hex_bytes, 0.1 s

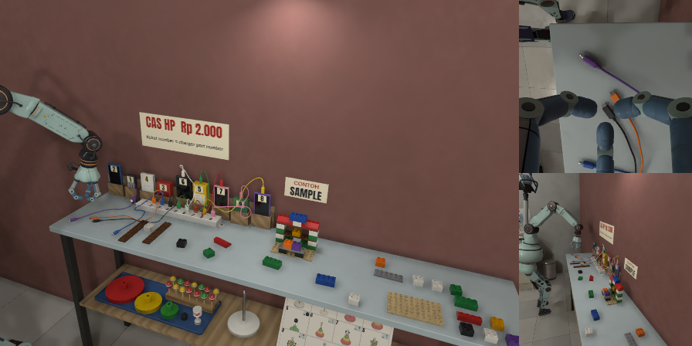R -696 736 1376, -19 98 -9, 75 20 64, 20, tips 0 -18 133, 15 9 133, -16 9 132. Base. Camera 829, 1 39 92, 100 -4 0

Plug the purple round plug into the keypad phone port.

8207AB8838BC7DA863DBC800800800800800800800800800800800800
